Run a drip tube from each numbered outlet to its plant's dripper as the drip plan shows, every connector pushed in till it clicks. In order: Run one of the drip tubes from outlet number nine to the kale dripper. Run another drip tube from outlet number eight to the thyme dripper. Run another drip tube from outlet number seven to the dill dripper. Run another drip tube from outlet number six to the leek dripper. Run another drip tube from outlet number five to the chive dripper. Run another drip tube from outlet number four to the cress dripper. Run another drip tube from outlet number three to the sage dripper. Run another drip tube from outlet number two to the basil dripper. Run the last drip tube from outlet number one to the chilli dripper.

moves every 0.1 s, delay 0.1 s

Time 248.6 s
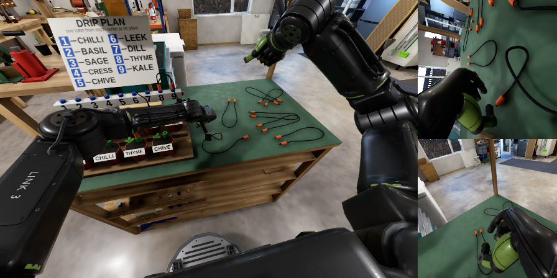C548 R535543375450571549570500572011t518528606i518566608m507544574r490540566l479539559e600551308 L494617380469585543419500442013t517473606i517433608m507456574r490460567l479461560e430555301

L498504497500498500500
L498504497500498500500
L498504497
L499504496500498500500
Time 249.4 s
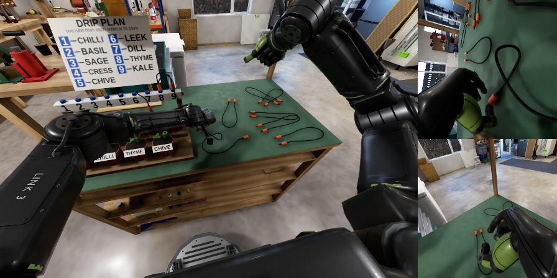C548 R535543375450571549570500571011t518528606i518566608m507544574r490540566l479539559e600551308 L493621378467585541422500438013t517473606i517433608m507456574r490460567l479461560e430558301

L499504499
L499504499
L500503498
L500502498
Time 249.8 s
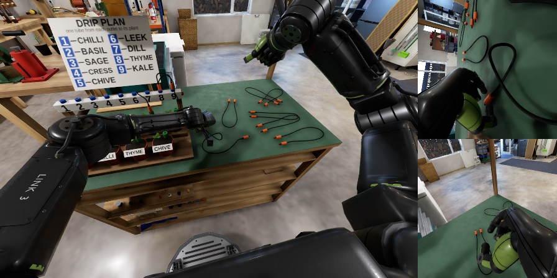C548 R535543375450571549570500571011t518528606i518566608m507544574r490540566l479539559e600551308 L493623378467585541422500438013t517473606i517433608m507456574r490460567l479461560e430559301

L499501498
L499501499
L499501499
L499501499
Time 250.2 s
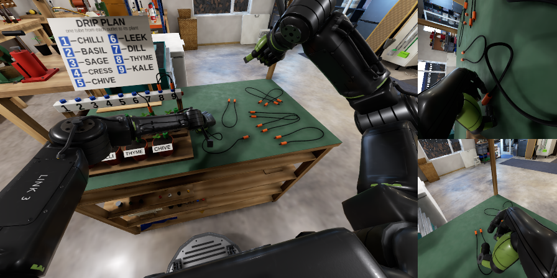C548 R535543375450571549570500571011t518528606i518566608m507544574r490540566l479539559e600551308 L493625378467585542422500438013t517473606i517434607m507456574r490460567l479461560e431560301

L499502499
L499503498i500499501
L499499499
hold
hold
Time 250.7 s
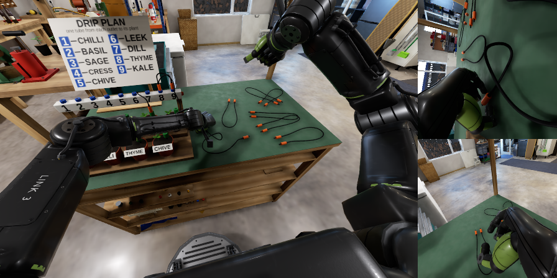C548 R535543375450571549570500571011t518528606i518566608m507544574r490540566l479539559e600551308 L493625378467585542422500438013t517473606i517433607m507456574r490460567l479461560e431560301

hold
Li499498501
hold
Lt500495501i500504501
L499501499t501495500
L499502499i501505500
Li501505500
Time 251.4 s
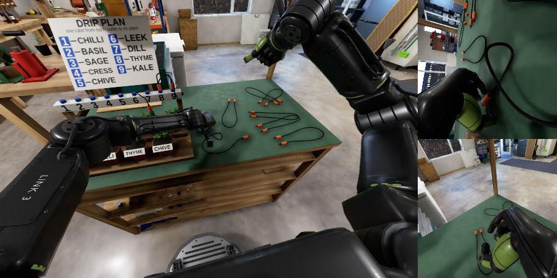C548 R535543375450571549570500571011t518528606i518566608m507544574r490540566l479539559e600551308 L493625378467585542422500438009t517469607i517436608m507456574r490460567l479461560e431560301

Lt500499500i501505500
Lt500498500i501505500
Lt500497500i500505500
hold
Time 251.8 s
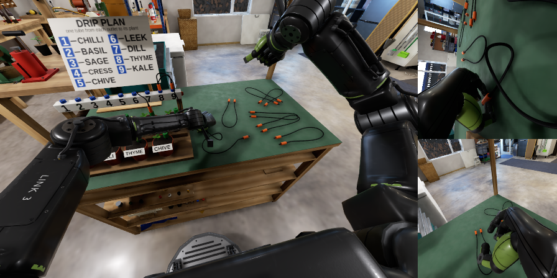C548 R535543375450571549570500571011t518528606i518566608m507544574r490540566l479539559e599551308 L493625378467585542422500438004t518467606i518440607m507456574r490460567l479461560e431560301

Lt500500499i500501500r500500499
Lt501497498i501503498m500500498r500500497l500500498
Lt501494497i501506497m500500497
Lm500500497r500500497l501500497
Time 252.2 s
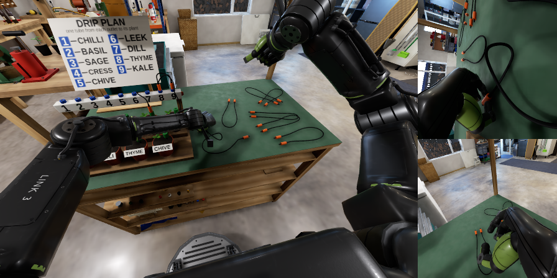C548 R535543375450571549570500571011t518528606i518566608m507544574r490540566l479539559e599551308 L493625378467585542422500438003t518466606i518441607m507456574r490460566l479461559e431560301

Lt500494498i501507498m500500497r500500497
Rt499494501i499505500 L499499498t501491496i502509496m500500497r500500497l501499498
L499493498t502487493i503514493m500500497r500500497l501500498
Rt499496500 L499483498501499498500t502486493m500500497r500500497l500500498
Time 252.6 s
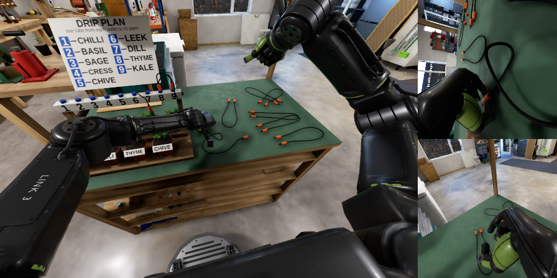C548 R535543375450571549570500572013t517527607i517567608m507544574r490540566l479539559e599551308 L493625378467585542422500438002t518465606i519442607m507456569r490460562l479460556e431560301

L501473496505500493500t501488494i502512493m500500497l500500498
L502469494509500489500t500492497i502508496m500500497r500499497l500500498
L502471493511500487500t500493497i501507496m500500497l500499498
L503474492512500486500t500492496i502508495
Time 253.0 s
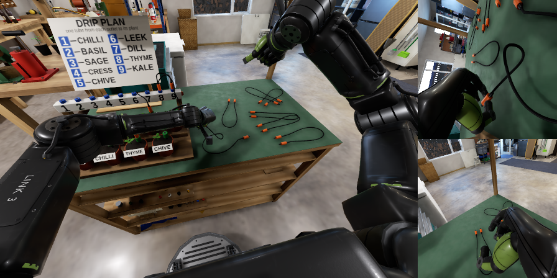C548 R535543375450571549570500571019t516523607i517571608m507544574r490540566l479539559e600551308 L494615377475584547422511438001t518465606i518443608m507456565r490460559l479460553e424558299

L503474492512500485500t501490495i502510494m500499498r500499499l500499499
L503473493512500485500t501488494i502511493l500499499e482517491
L504472493512500485500t501487493i502513492r500499499e485517491
L504471493512500485500t501485492i503514491r499499499
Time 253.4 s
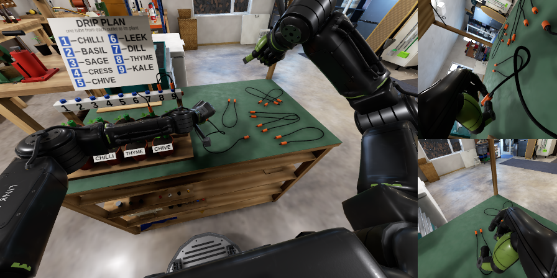C548 R536543375450571549570500572019t516523607i517571608m507544574r490540566l479539559e600551308 L496603375493578562428539443002t518465606i518443608m507455563r490459557l478459551e415564295

L503471493512500485500r499499499
R499500497500499500500 L503470493512500485500r500498499
R499502493500494500500 L503469493512499485500t503486493
R499505490500490500500 L503468492513499485500
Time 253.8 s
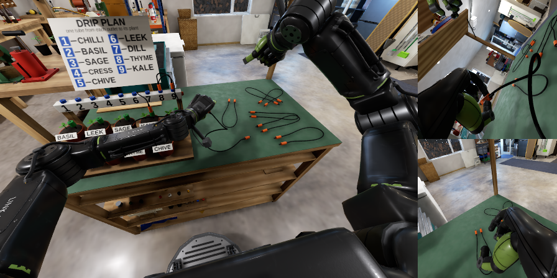C548 R536544375449571548569500572019t516523607i517571608m507544574r490540566l479539559e600552308 L499590372509566575440563452001t516464605i519443608m507455563r490458556l478459551e410574291

R499506489501488500500 L503465492513500486500e503522493
R499506488501488500500 L503460493512500486500e505515496
R499507488500488500500 L502453494511500486500t502488494i502513492e507510499
R499506489500488500500 L501449495510500488500t503487493i503514491e508502503
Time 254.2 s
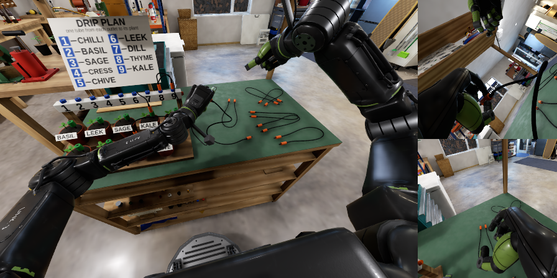C548 R535547371442571540557500582019t516523607i517571608m507544574r490540566l479539559e606554303 L501574370521548585456583465001t517464606i519443608m507455563r490457556l478459551e411584288

R499507489500489500500 L499447496508500491500t503489495i502512493e505490507
R499506489500489500500 L498445497505500494500t502494497i502508495
R498506489500488500500 L498445497504500495500t501495498i501507496
R498507489500488500500 L497445497504500495500
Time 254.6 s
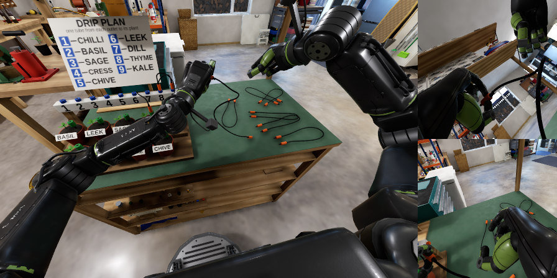C548 R535550365436571528540500592019t516523607i517571608m507544574r490540566l479539559e612557296 L501548369528533590469592475001t518465606i519443608m507455563r490457556l478459551e413577292

R499506489500488500500 L497446497504499495500e503474509
R499506489500488501500 L497445497504499495500e504470509
R499506489500489501500 L497446498504500495500e506472508
R498507488500489500500 L496445498504500496500e507472507
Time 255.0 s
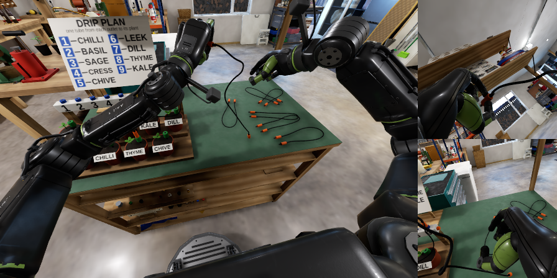C548 R534553361432571517524500597019t516523607i517571608m507544574r490540566l479539559e616558292 L500527369529527592476595480002t518466606i518443608m507455563r490457556l478459551e414568295

R498507489500488500500 L496446497504500496500e507469506
R498506489500488500500 L497445497504500495500e508470505
R498506489500488500500 L497445497504500495500e510472504
R499505490501490500500 L497445497505500495500e511470503
